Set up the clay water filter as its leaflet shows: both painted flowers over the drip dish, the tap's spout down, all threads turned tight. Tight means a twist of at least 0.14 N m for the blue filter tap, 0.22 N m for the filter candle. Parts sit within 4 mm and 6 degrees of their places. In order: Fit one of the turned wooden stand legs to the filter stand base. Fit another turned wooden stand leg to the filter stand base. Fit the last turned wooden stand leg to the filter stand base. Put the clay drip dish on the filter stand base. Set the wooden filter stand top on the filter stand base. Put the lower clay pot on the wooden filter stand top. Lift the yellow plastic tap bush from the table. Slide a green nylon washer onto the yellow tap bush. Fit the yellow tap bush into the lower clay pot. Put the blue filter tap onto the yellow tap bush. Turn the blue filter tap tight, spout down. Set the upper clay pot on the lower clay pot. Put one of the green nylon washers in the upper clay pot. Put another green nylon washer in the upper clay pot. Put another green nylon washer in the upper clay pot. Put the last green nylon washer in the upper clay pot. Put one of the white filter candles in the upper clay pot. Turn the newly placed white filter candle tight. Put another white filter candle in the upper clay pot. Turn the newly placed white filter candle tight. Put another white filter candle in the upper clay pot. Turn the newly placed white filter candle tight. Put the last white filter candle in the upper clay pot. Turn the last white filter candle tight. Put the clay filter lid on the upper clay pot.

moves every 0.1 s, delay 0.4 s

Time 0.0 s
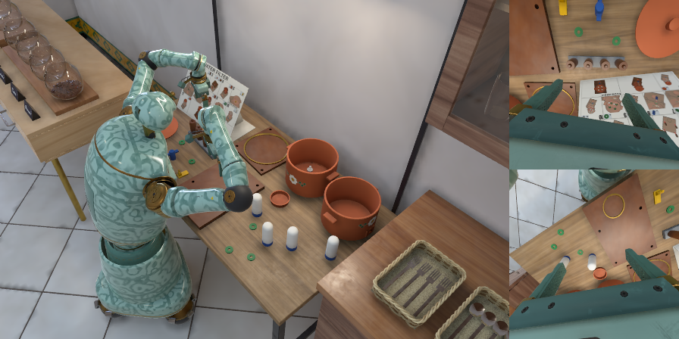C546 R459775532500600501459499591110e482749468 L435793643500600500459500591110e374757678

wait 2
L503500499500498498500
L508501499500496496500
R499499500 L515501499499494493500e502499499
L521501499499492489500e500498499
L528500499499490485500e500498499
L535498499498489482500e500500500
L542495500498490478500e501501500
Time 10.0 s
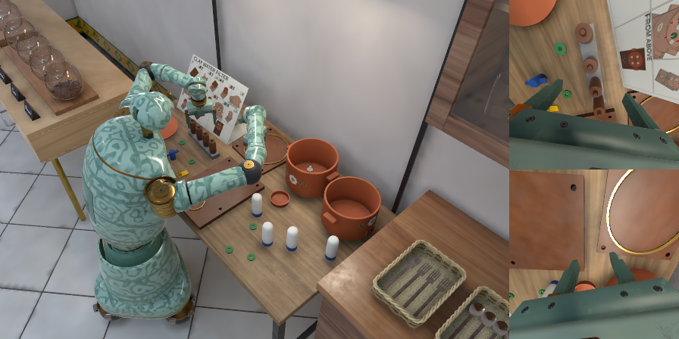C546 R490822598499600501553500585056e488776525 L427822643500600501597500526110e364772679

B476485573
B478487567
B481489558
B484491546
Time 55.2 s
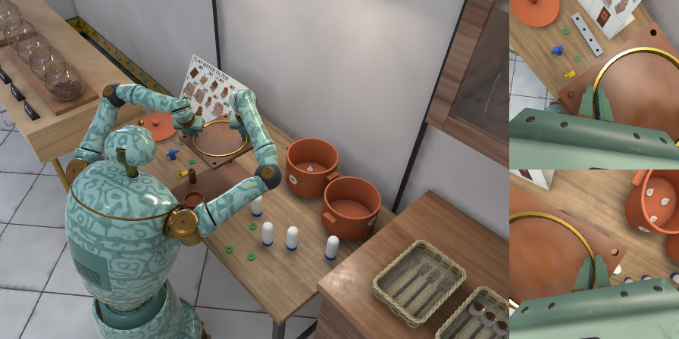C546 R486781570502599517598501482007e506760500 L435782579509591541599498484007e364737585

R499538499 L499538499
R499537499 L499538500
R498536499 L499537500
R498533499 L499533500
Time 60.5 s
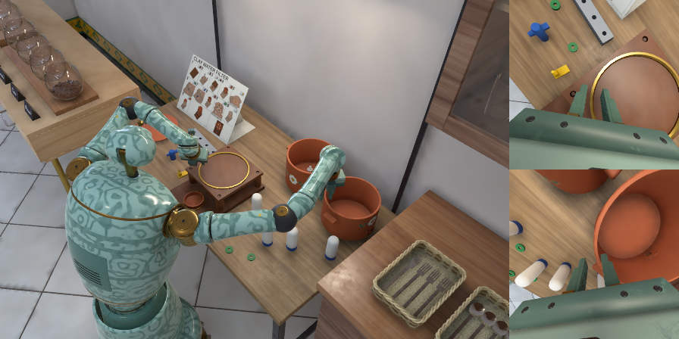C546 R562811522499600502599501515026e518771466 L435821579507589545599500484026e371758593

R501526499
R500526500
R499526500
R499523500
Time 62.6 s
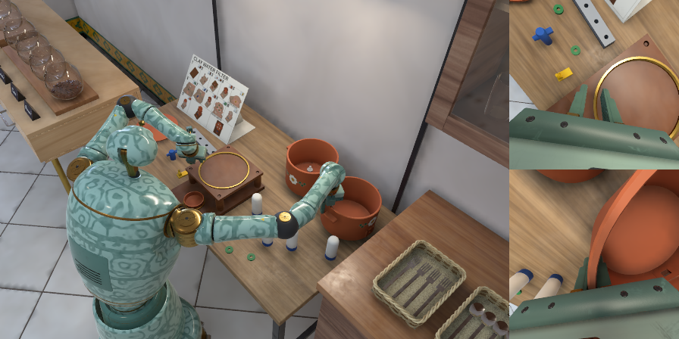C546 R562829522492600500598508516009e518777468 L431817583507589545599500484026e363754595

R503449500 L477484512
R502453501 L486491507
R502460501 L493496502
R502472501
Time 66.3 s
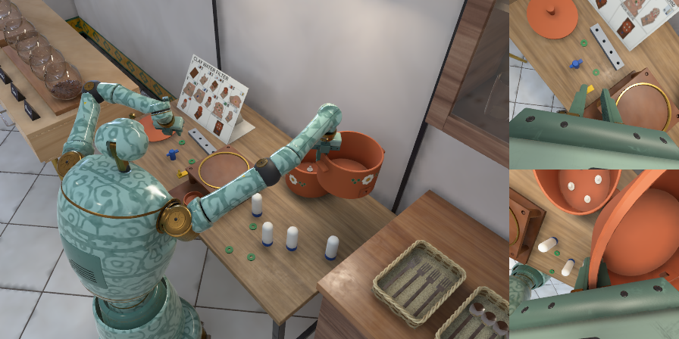C546 R552776540496600500599504491008e503742492 L412792594507589545599500484026e339739594

R470492534497514491500
R469494532497514491500
R468495531497514491500
R466495529497513492500
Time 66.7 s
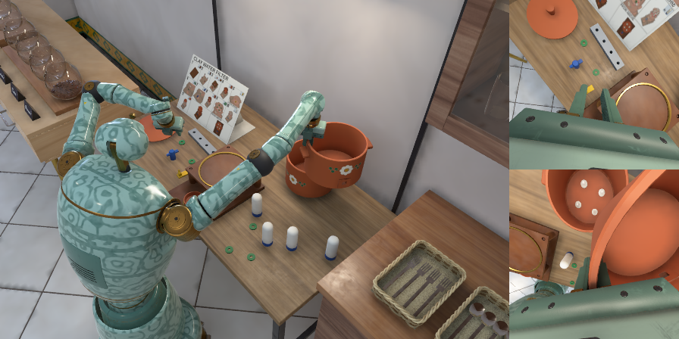C546 R541775556500600499595500469008e497742501 L412792594507589545599500484026e340739594

R464496527497513492500
R463497525497514492500
R462499523497514493500
R460500521497514494500
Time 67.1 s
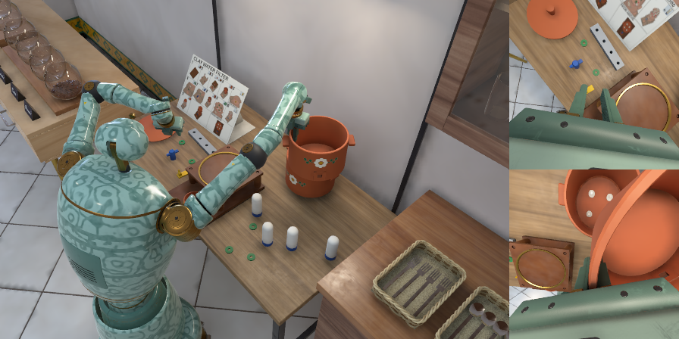C546 R527776570502600499586498449008e491742509 L412792594507589545599500484026e340739594

R459501520496513494500
R458502518496513494500
R457503516496514495500
R457503513496514496500
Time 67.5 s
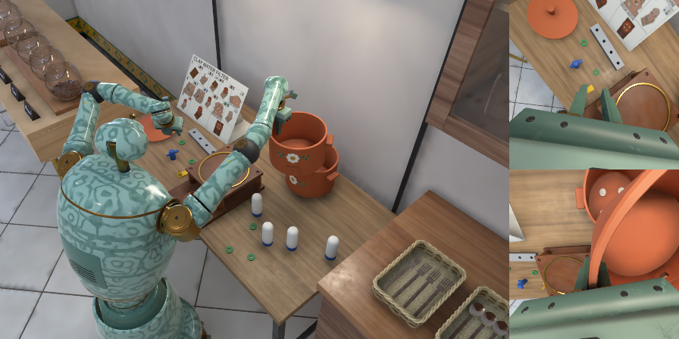C546 R512778582504600501573498432009e486743515 L412792594507589545599500484026e339739594

R456504510495514497500
R455505509495514497500
R454506508495514497500
R455507506495514498500
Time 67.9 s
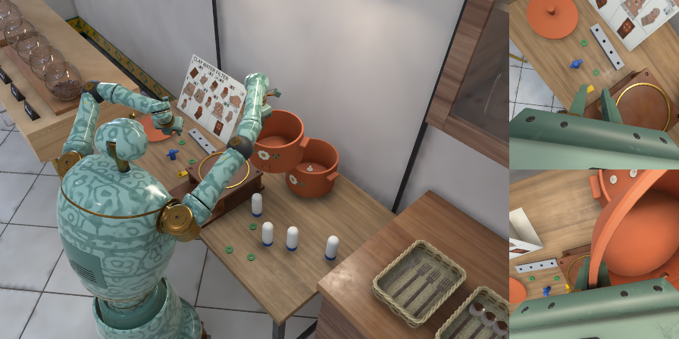C546 R494782592505600503557500418009e480745520 L412792594507589545599500484026e339739594

R455507504494514499500
R455508502494514500500
R456510500494513500500
R461512498494511501500
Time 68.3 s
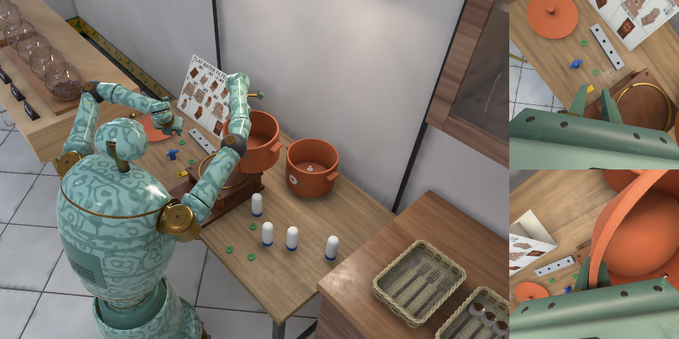C546 R476786599505600506538504408009e475747525 L412792594508589545599499484026e339739594

R473509496492508501500
R488502493
hold
hold
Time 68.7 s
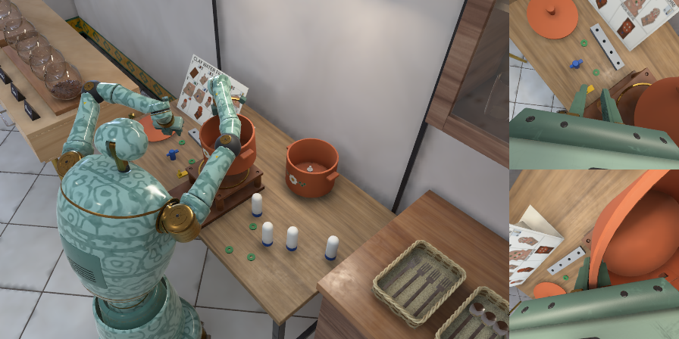C546 R458791603503600508520507402009e470751528 L412792594508589545599499484026e339739594

hold
R499495492491500501500
R499497491489499501500
R498504486490497500500
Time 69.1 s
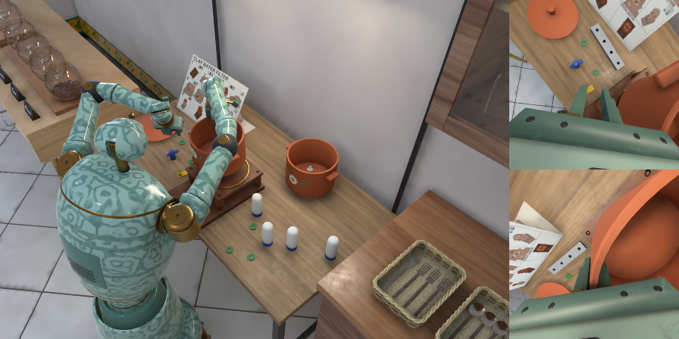C546 R456793603503600507516506402009e469752529 L412792594508589545599499484026e339739594

R498511481493494498500
R499516479493493499500
R499516481491493499500
R498512486
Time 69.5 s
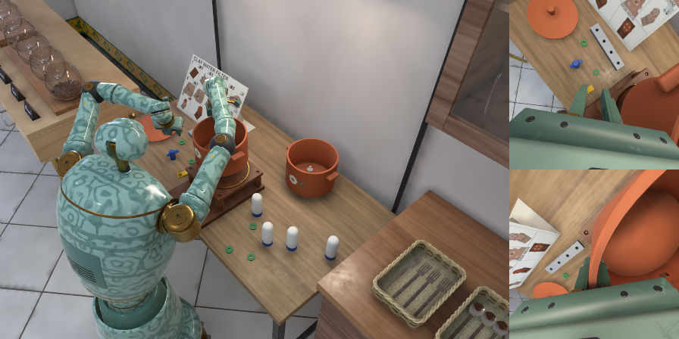C546 R455794603500600504519504402008e468753530 L411792594508589545599499484026e339739594

R498509491
R500507495
R500507498491500498500
R500506499490500498500
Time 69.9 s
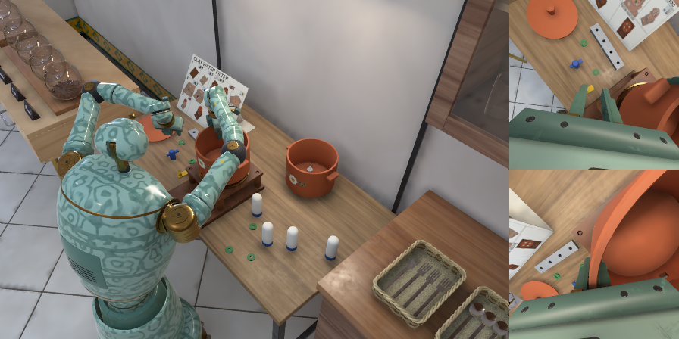C546 R455803598500600505527505404008e477758527 L412792594508589545599499484026e339740594

R500505498493501498500
R500503497
hold
hold
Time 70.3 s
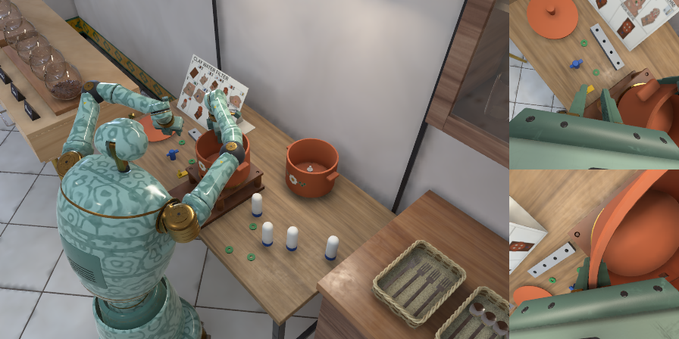C546 R455808599501600499526499404008e473760529 L411792594508589545599499485026e339739594

R501500497496501498500
R501499498496503498500
R502500500496504498500
R502501500496503497500
R501502499
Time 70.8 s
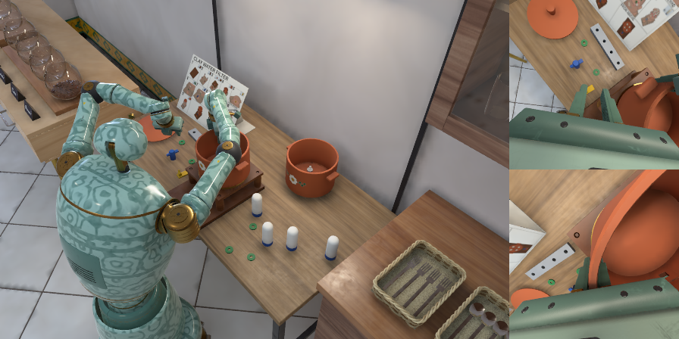C546 R455808600500600499526499403008e472760530 L411792594508589545599499484026e340740594

hold
hold
R500506498501501500526
hold
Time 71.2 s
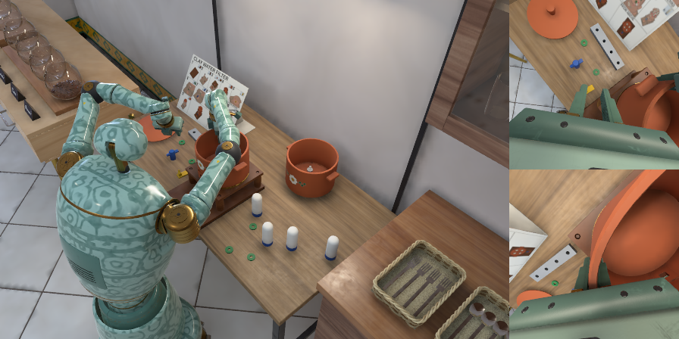C546 R456808600500600500521500402008e471761530 L411792594508589545599499484026e340739594

hold
hold
hold
hold
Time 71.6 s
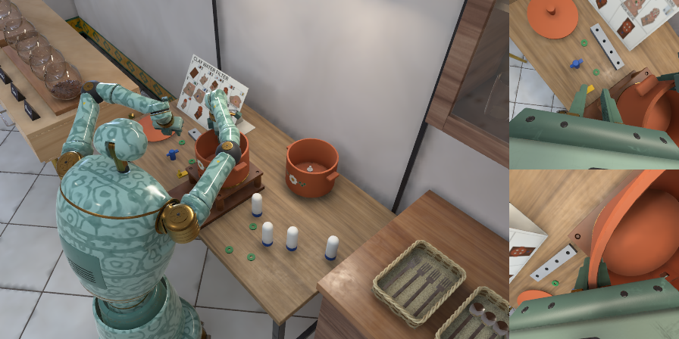C546 R456809600499600502521502402032e473762529 L411792594508589545599499484026e339740594

hold
hold
hold
hold
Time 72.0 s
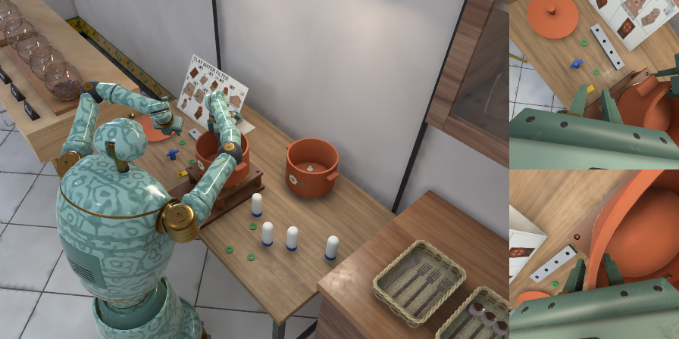C546 R456810600500600501520501402034e473762529 L411792594508589545599499484026e339739594

hold
R500499499
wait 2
R500499499
hold
R500497499 L499501499500501501514
R500484500 L499513498497507504500
R500470500 L498527497493513507500
R499459500 L496540497490519509500
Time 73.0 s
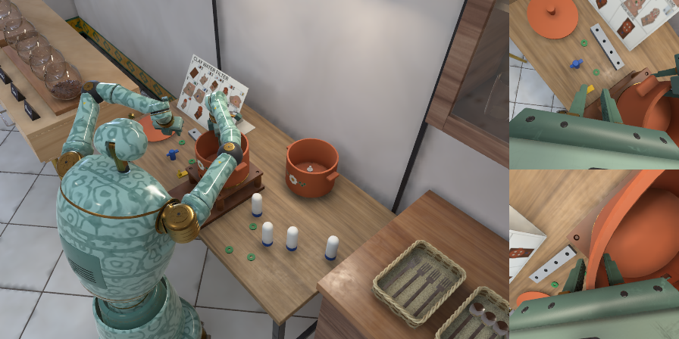C546 R456810600500600500520500402034e473762529 L411792594508589545599499484026e339739594

R499456499 L495548497487524510500
R499458499 L495553496486527510500
R500465499 L495555496485528509500
R500479499 L496551495486527507500
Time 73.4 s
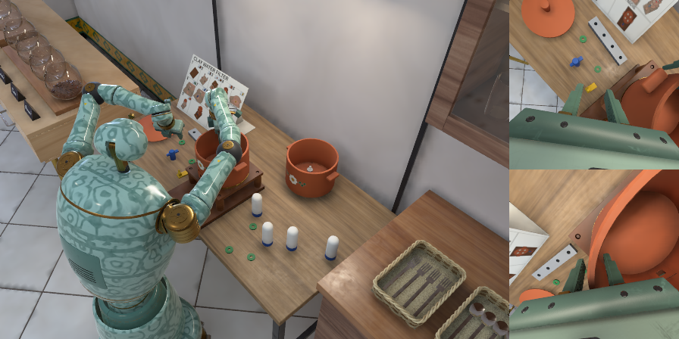C546 R456802600500600501521501402034e471755529 L411800593506592538596505472040e339745597

R500492499 L496544496487524505500
L496537497489519503500
L497529498492515502500
L498516498496509501500
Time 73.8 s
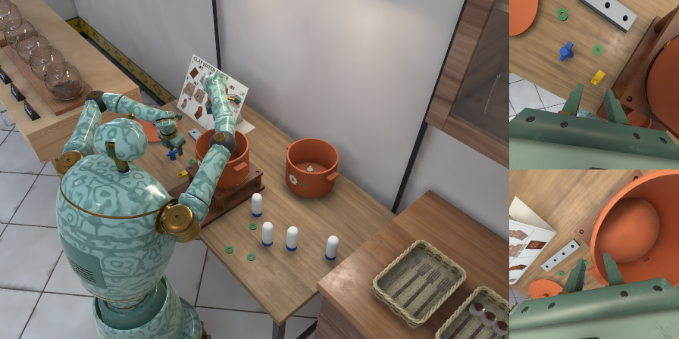C546 R456786600500600501521501402034e465747529 L409823592503599516576508436040e338759600

hold
hold
hold
L500499500
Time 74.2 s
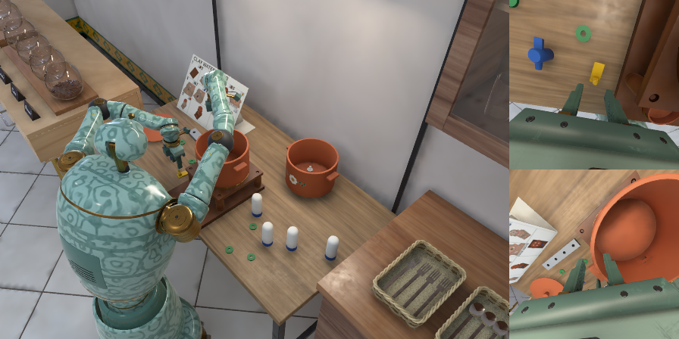C546 R456785600500600500521500402034e465747529 L407837591500600501556501417040e337766600

hold
L501499500
L502499500
L502499500
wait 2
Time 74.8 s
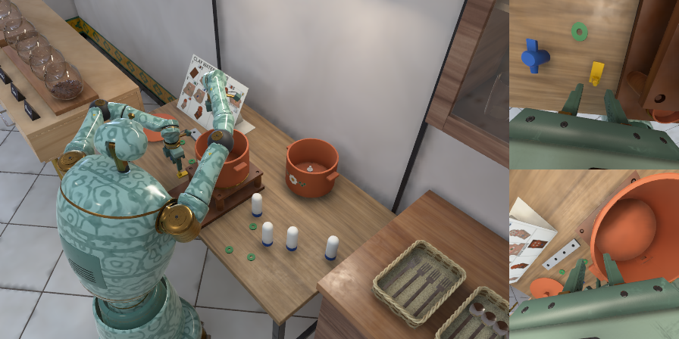C546 R456785600500600500521500402034e465747529 L408838591501600501555501417040e337766600

L500509500
L500519499499500500500
L499524499
L500522499
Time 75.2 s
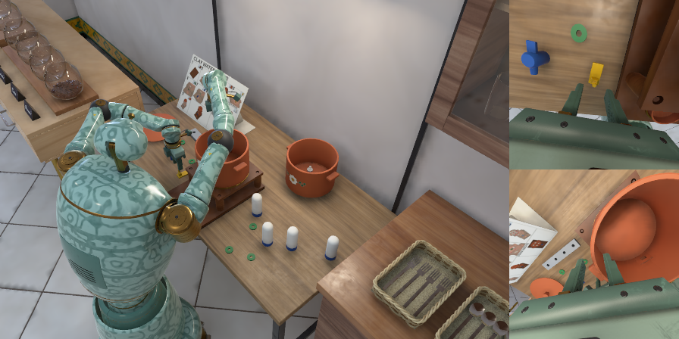C546 R456785600500600500521500402034e465747529 L408838591501600501556501417040e338766600

L500520500
L500518499
L499511499
hold
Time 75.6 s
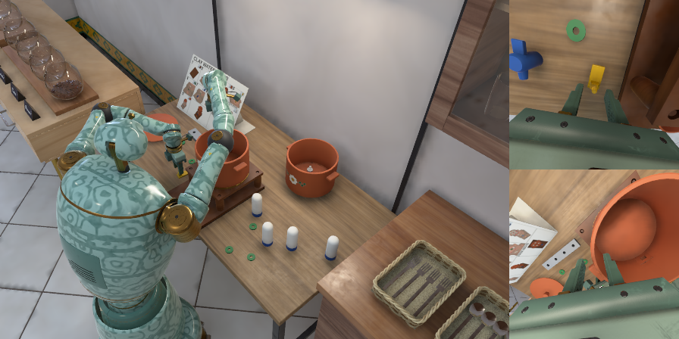C546 R456785600500600500521500402034e465747529 L408847591500600500556500417040e339772600

L500499500
hold
L500499500500500500460
hold
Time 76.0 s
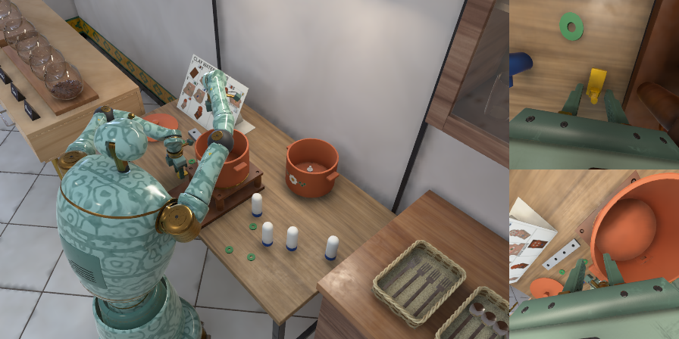C546 R456785600500600500521500402034e465747529 L408852591500600500556500417040e339775600

hold
hold
hold
hold
R496487499504507506512 L501482499499502498500
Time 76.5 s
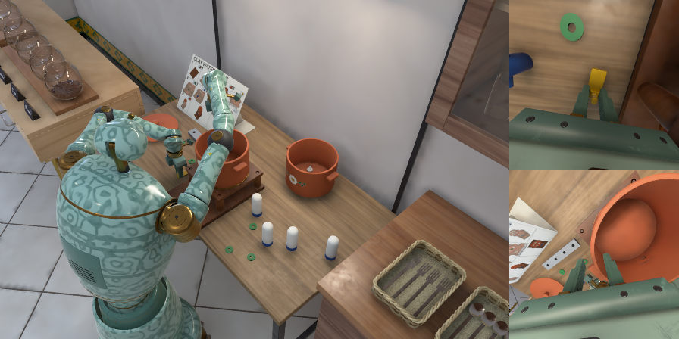C546 R456785600500600500521500402034e465747529 L408852591500600500556500417015e339775600

R490476496507515514500e524501489 L502465498498506495500
R480477485509520520500 L504451494494514487500
R470486475509522522500 L505446491491522480500
R463489467508523525500 L507443490490528473500
R459490463506523528500 L508442489491530467500
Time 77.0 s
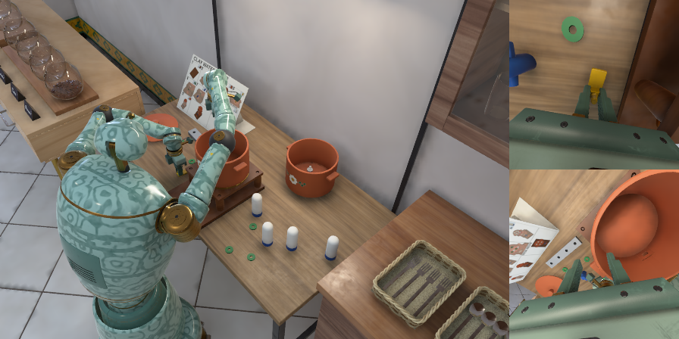C546 R454780599491599506510507401046e470746527 L409845591504600499552497415015e337771601

R461492464503521528500 L509442489494530464500
R465493467501518527500 L508441489497529462500
R471494472500514523500 L507441489500526460500
R476495477500510519500e500541494 L507442490502523459500e474513491
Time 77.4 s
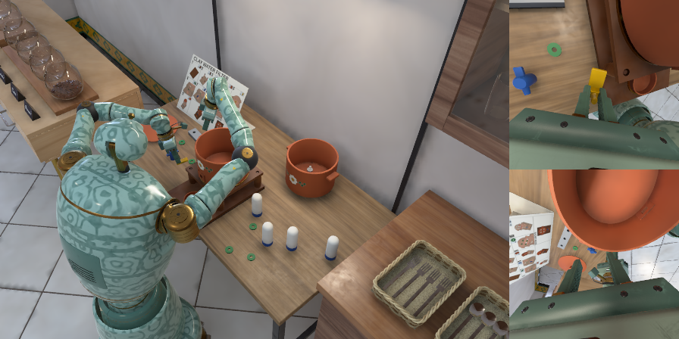C546 R440775587463589525473515405046e490762517 L411821587535591480512474404015e320769599

R484497485500506513500 L506448492503518463500
L504457494503513469500
L502473496502508480500
R499499499
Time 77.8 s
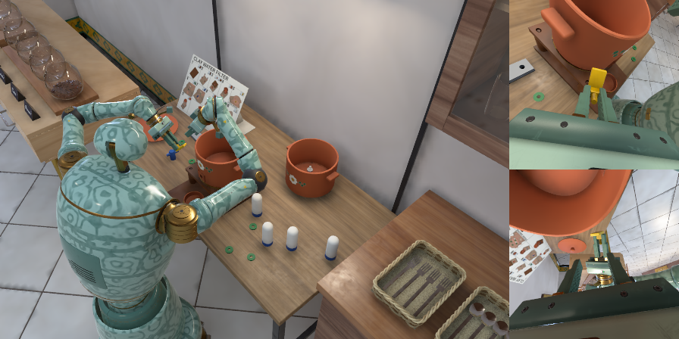C546 R429772575443573537450504414046e494781513 L415797583568563461462484409015e307774596

hold
hold
hold
L500499499
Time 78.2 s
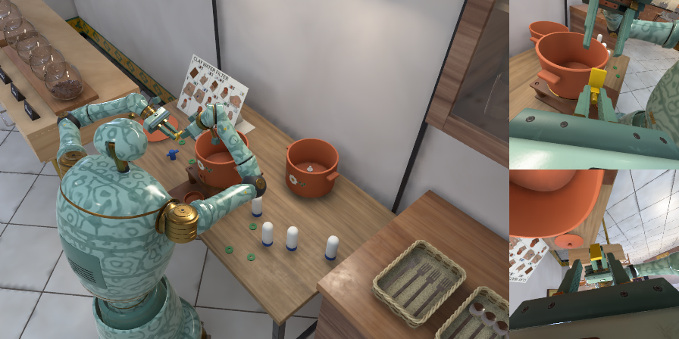C546 R427772574440570538448501415046e494784512 L416785581578543454448501414015e304777594

R498502501
R492509503500501501500
R488515506
R487517507501500501500
R487515507
R487514507
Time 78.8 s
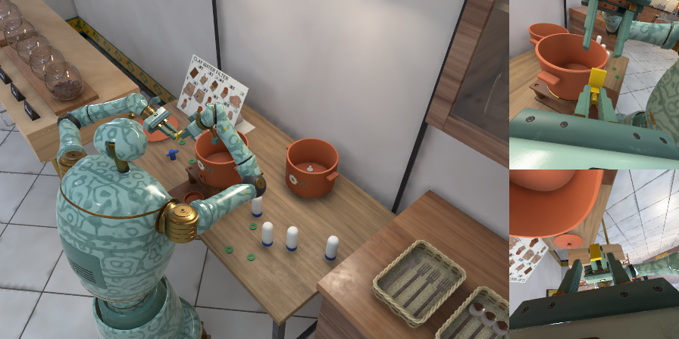C546 R427773574440570537448501415046e493785513 L416785581578542454449500414015e304777594

R490510506
hold
R499501500
hold
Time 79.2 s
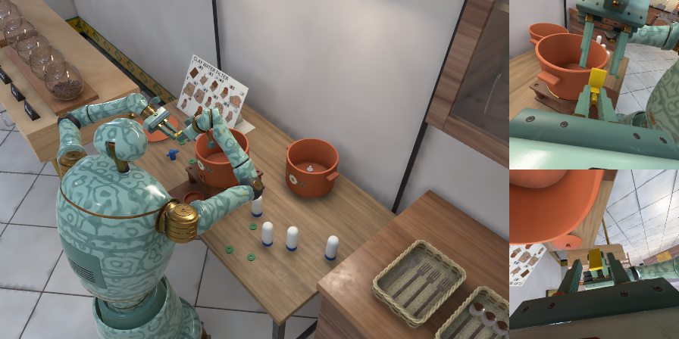C546 R421780577439569538448500415046e490790514 L416785581578542454449500414015e304777594

hold
R500499499500501500460
R500499499500501500460
R500499499500500500460
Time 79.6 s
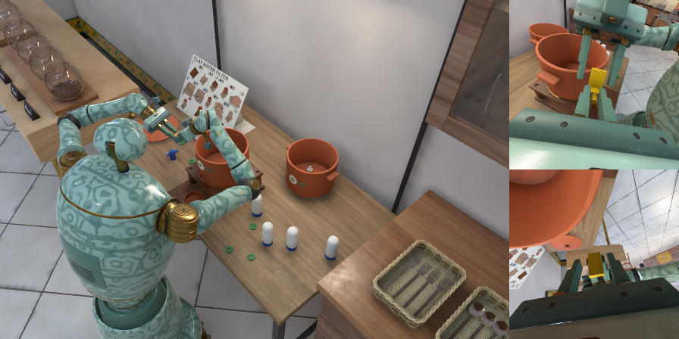C546 R419782579439569538447500415046e489791515 L416785581578542454449500414015e304777594

R500500500500500500490
R500500500500500500490
R500500499500500500490
hold
hold
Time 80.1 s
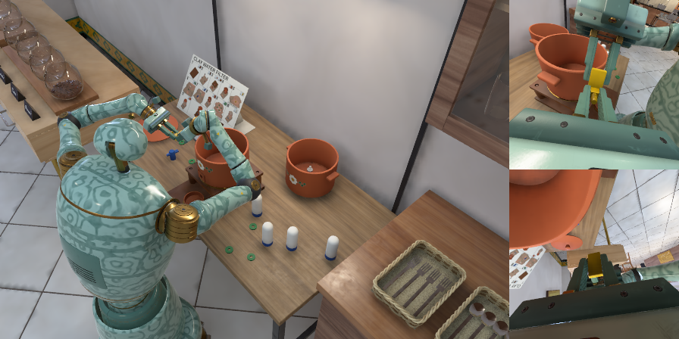C546 R419782578439569538447500415025e489791515 L416785581578542454449500414015e304777594

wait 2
L499499499500500499531
hold
L500500500500500500500
L500500500
hold
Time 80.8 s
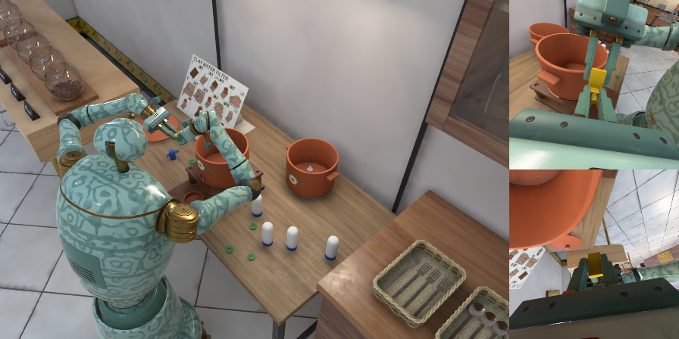C546 R419782578439569538447500415025e489791515 L416785581578543454449500414017e303778594

hold
L497497501
L489493506
L482489510
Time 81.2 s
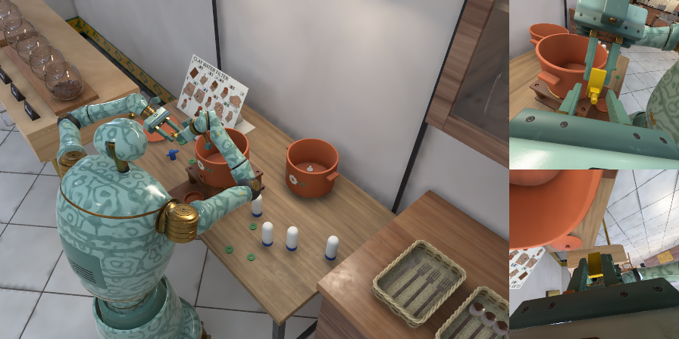C546 R419782578439569538447500415025e489791515 L416785581578542454449500414046e303778594

L479489512
L482490510
R500499500 L491494505
hold
hold
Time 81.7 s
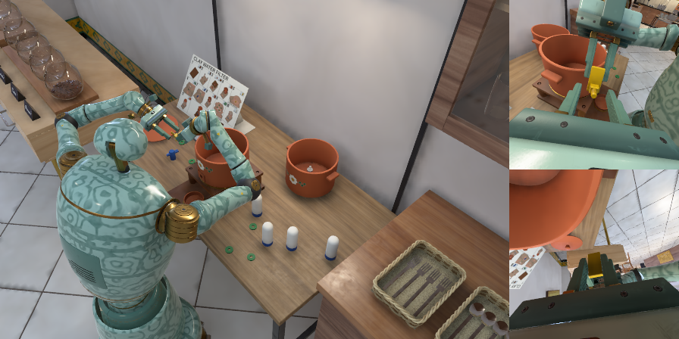C546 R419782578439569538447500415025e489791515 L410782584578542454449501414046e299776592

hold
hold
R499484499
R499469499
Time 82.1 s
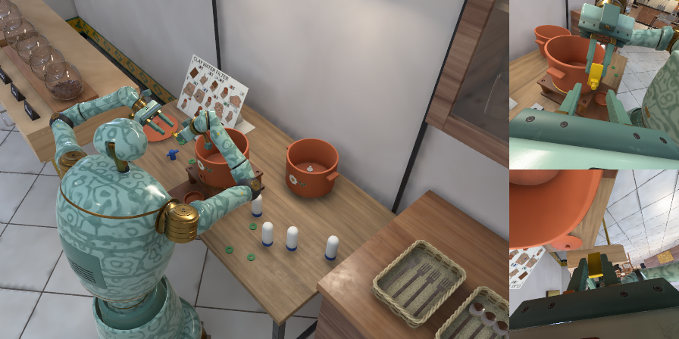C546 R419782578439569538447500415025e489791515 L407780586578542454449500414046e297776591

R499463499
R500467499 L499500499
R500480500
hold
